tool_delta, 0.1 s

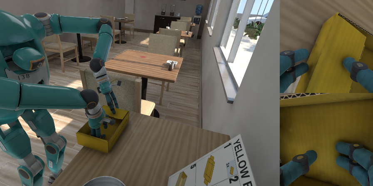R -137 527 579, 11 93 36, -29 37 -88, 26, tips 0 -22 145, 12 21 146, -12 21 147. L -102 487 696, 38 87 -30, 3 -34 -94, 50, tips 0 33 146, 12 -33 146, -12 -33 147. Base. Camera 553, 3 48 87, 100 -6 0

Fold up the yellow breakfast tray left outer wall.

R499507509500499500513t500500500i500515504m500511503 L493500506504499517499t500499500i500500500m500501500 B500500500
